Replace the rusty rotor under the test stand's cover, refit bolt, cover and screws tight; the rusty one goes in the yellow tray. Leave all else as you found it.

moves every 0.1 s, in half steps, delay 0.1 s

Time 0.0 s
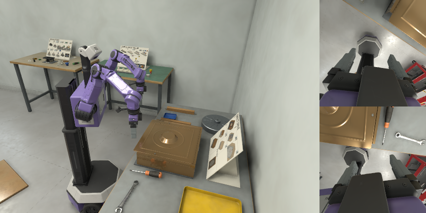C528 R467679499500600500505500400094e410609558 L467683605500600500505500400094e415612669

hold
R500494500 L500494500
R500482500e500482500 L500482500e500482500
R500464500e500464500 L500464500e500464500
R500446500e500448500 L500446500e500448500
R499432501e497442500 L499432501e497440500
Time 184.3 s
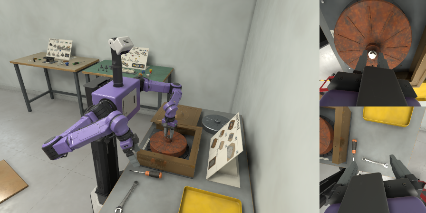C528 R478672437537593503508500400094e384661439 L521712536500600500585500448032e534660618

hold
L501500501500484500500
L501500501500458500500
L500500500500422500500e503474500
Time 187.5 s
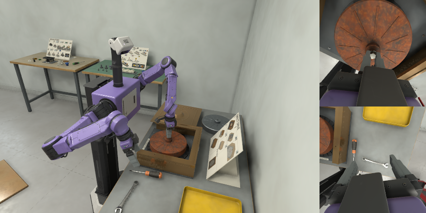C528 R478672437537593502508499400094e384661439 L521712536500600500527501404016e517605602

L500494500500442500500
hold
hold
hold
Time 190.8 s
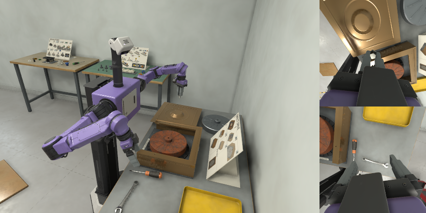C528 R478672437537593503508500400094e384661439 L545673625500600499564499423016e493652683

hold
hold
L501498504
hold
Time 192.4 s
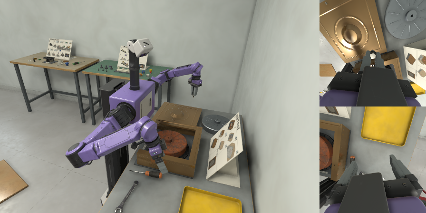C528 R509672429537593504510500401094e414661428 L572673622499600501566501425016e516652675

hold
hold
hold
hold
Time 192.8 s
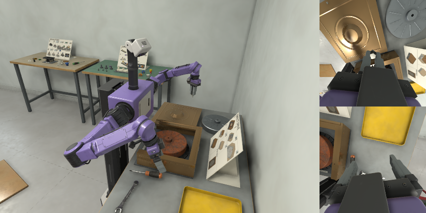C528 R507672429537593503510500401094e413661428 L570672623500600500566500425016e515652675

hold
R505504512499500501471 L510506499500506500500
R517510525500500503500 L530516494500516500500
R533520548500498508500 L559534487500532500500
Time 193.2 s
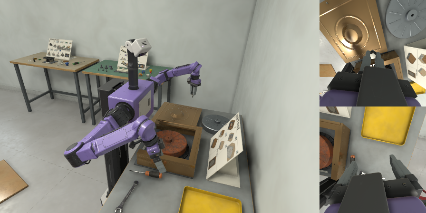C528 R507672430537593503510499401092e413661428 L571672623500600500565500424016e515652675

R546528574500498511500 L584548482500546500500e530442483
R558536599498496513500 L611564476499560499500e548428467
R564540620499496514500 L634574472500570497500
R568542633499496514500 L650578468499576496500
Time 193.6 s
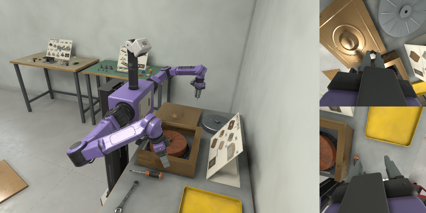C528 R515676442532595503511499401065e423653423 L584680620498600501545501411016e523640671

R566540643499496514500 L657576467499578496500
R562540647499496514500 L657574467497578494500
R554538651499496514500 L651574467497576494500e602498395
R543538653500496511500 L637574469497572494500
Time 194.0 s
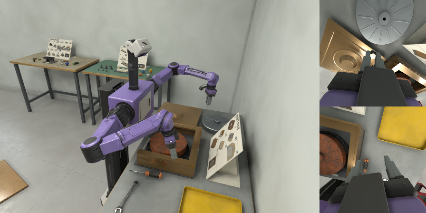C528 R524682461524597502513499401065e438644420 L605690616498600501510501401016e534632660

R529538656500496511500 L614574474499566496500
R509538658500496511500e643440537 L584566480499556496500
R492538660501496513500e642448551 L554552485500544497500
R477536662499496514500e642456563 L529534493500528497500
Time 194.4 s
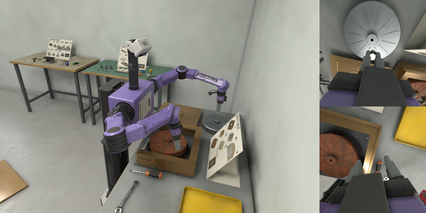C528 R529688485517598501515499401065e461633423 L624702612499600500474500403016e548635645

R472536662499496514500
R469538661499496514500
R470540660499496514500e633470609
R472540647499496514500e618482611
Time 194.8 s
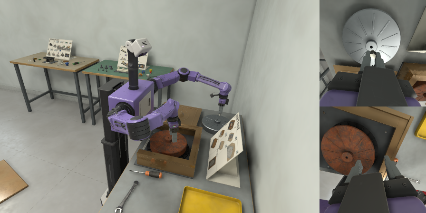C528 R525694509510600500517499401065e484625435 L628706611500600500463500407016e550638642

R474536632501498513500e600494606
R480528602501498510500
R484520574501498507500
R491512543
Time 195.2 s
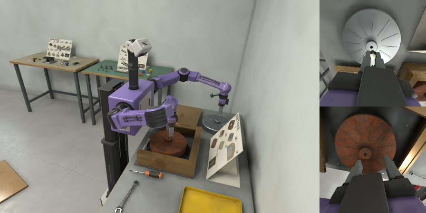C528 R521700531502600499518499402065e500623452 L628706611500600500462500407016e550638642

hold
hold
hold
hold
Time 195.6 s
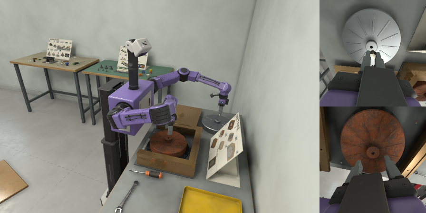C528 R520701536500600499519499402065e504623457 L628706611500600500462500407016e550638642

R500506500501504501500
R500514500501508501500
R501530499501516501500
R501542499500520500500e511518503
R503554497500524500500
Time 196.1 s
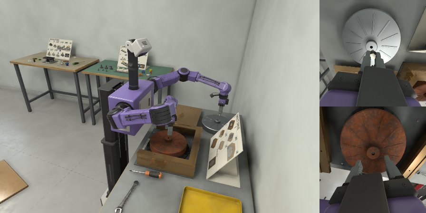C528 R520703536500600500516500401065e504623457 L628706611500600500462500407016e550638642

R503560497500524500500
R501560499501520499500
R501554499501514499500
R500546500e511526503
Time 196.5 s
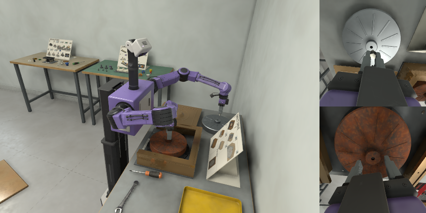C528 R521712536500600500503500400065e507627459 L628706611500600500462500407016e550638642

R500538500500504500500e510524499
R500528500
R500518500
R500510500
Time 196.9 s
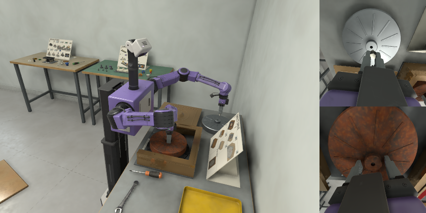C528 R521719536500600500500500400065e508631459 L628706611500600500462500407016e550638642

hold
hold
R500500500500500500460
R500500500500500500460
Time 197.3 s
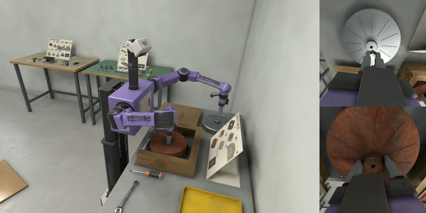C528 R521720536500600500499500400064e509631460 L628706611500600500462500407016e550638642

R500500500500500500460
R500500500500500500490
R500500500500500500490
R500500500500500500490
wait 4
R500496500
R500492500
R500486500
R500476500
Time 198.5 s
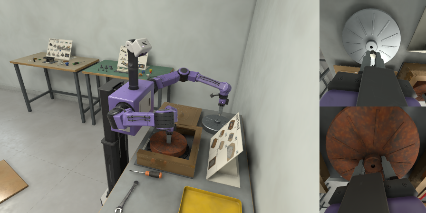C528 R521720536500600500499500400048e509631460 L628706611500600500462500407016e550638642

R500468500
R499460501
R499460501
R499454501
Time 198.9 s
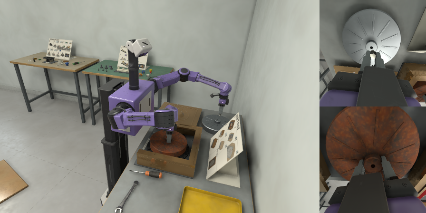C528 R521718536499600500500500400048e508630460 L628706611500600500462500407016e550638642

R499462501e492492491
Re495500491
Re497504494
Re497500497
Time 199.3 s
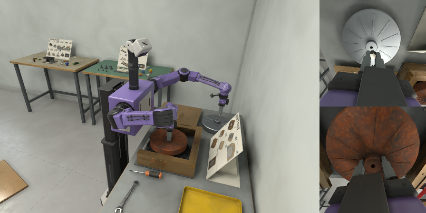C528 R521714536500600500499500400048e507628459 L628706611500600500462500407016e550638642

Re497494500
hold
hold
R499484501
R497480500
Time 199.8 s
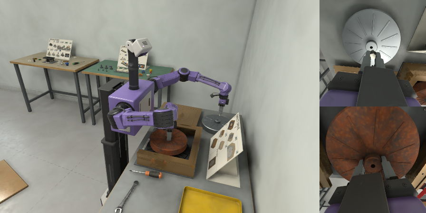C528 R521714536500600500499500400048e507629459 L628706611500600500462500407016e550638642

R497478500
R497474500
R499468501
R499462501
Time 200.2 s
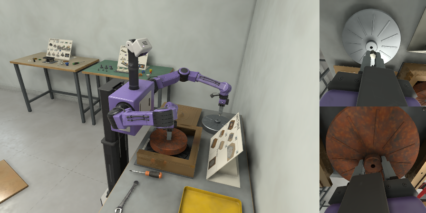C528 R521713536499600500499500400048e507628458 L628706611500600500462500407016e550638642

R499454501
R497448500
R499442499
R500438494
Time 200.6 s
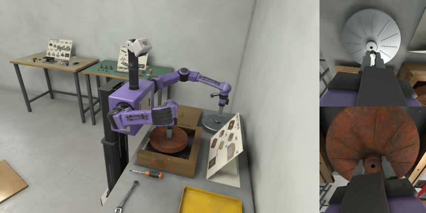C528 R521708535499600500499500400048e506625458 L628706611500600500462500407016e550638642

R503440486
R507442478
R508446468
R512450459e468498459
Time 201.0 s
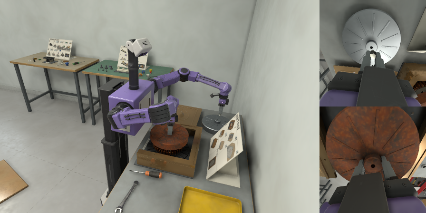C528 R522701533499600500500500400048e502621456 L628706611500600500462500407016e550638642

R515458448e465504453
R518466440e463508450
R521474429e457508447
R525478420e453512446
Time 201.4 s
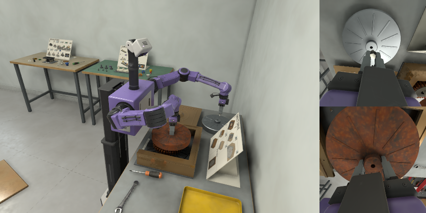C528 R525696525499600500500500400048e498621449 L628706611500600500462500407016e550638642

R525482415e451516447
R526484413e450516448
R528486412e451514455
R529486411e449516457
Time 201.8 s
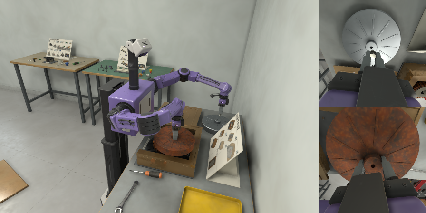C528 R529696512499600501500501400048e491625440 L628706611500600500462500407016e550638642

R528486409e451516461
R527486411e452516463
R527486411e453514467
R525486412e457516471
